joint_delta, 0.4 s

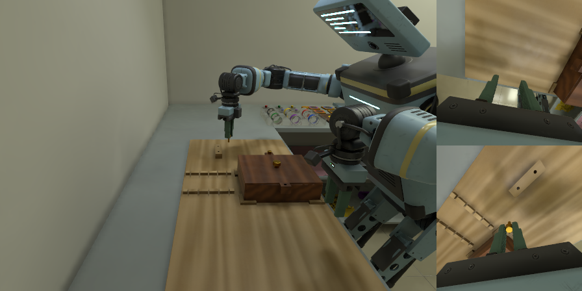R joints 116 33 -89 83 92 -92 -99, 569 -186 140, 0 1 -100, -51 -86 -1, 15. L joints 113 71 -83 134 94 -95 62, 356 299 141, 0 0 -100, -1 -100 0, 45. Torso joints 435. Base. Camera 663 809 511, -5 -92 -39, -100 5 2

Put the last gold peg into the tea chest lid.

R507403496580515509677485 L497500498499497502499500 T501 B500500500
